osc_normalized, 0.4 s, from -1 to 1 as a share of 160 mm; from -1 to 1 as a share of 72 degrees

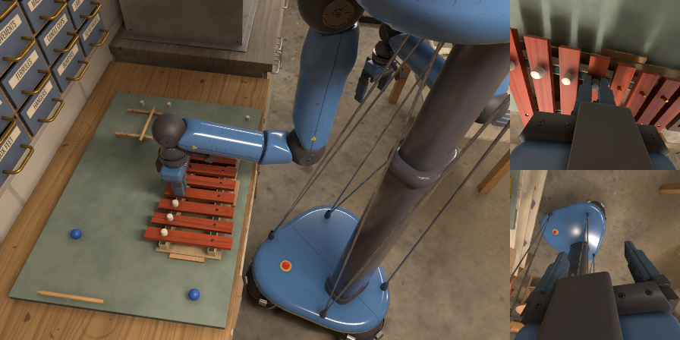R 195 -224 127, 0 0 -100, -7 -100 0, 94. L 258 462 87, 0 0 -100, 70 -71 0, 14. Base. Camera -307 695 930, 46 -41 -79, -62 -79 4

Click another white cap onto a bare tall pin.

[0.000, 0.000, 0.000, 0.000, 0.000, 0.000, -1.00, -0.002, -0.005, 0.000, 0.000, 0.000, 0.000, 0.38, 0.000, 0.000, 0.000]
